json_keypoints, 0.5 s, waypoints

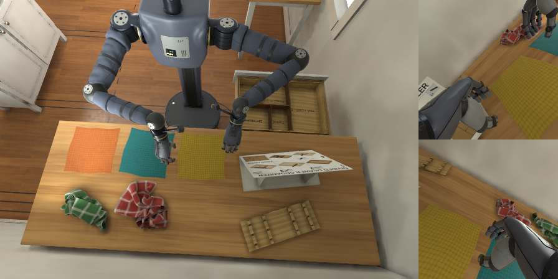R 578 16 288, -13 19 -97, 99 -4 -14, 44, tips 15 17 124, 21 76 125, 4 76 125, -12 77 122, -28 79 109. L 507 273 302, 0 0 -100, -98 18 0, 44, tips 15 -17 124, 21 -76 125, 4 -77 125, -13 -77 121, -28 -79 109. Base. Camera 788 196 1202, -30 -1 -95, -7 100 1
{"right": {"points": [593.9, -7.5, 404.5, 546.8, 17.2, 292.2, 610.2, 14.5, 283.3], "thumb": [15.0, 17.4, 124.4], "index": [21.0, 76.4, 125.4], "middle": [4.1, 76.4, 125.1], "ring": [-12.4, 77.3, 121.8], "little": [-27.6, 78.7, 109.4]}, "left": {"points": [507.4, 273.6, 422.0, 475.5, 278.8, 302.0, 538.8, 267.3, 301.9], "thumb": [14.6, -17.2, 124.0], "index": [20.9, -76.2, 125.3], "middle": [3.6, -76.8, 124.8], "ring": [-13.0, -76.5, 121.2], "little": [-27.6, -78.9, 108.9]}, "base": [0.0, 0.0, 0.000]}

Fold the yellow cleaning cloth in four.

{"right": {"points": [593.1, 38.7, 417.9, 560.3, 38.3, 298.1, 624.7, 39.8, 297.7], "thumb": [15.1, 17.1, 124.4], "index": [20.9, 76.0, 125.5], "middle": [4.1, 76.3, 125.3], "ring": [-12.5, 77.2, 121.7], "little": [-27.5, 79.0, 109.3]}, "left": {"points": [507.3, 273.7, 422.2, 475.4, 278.7, 302.2, 538.8, 267.2, 302.2], "thumb": [14.7, -17.0, 124.0], "little": [-27.6, -79.3, 108.8]}}
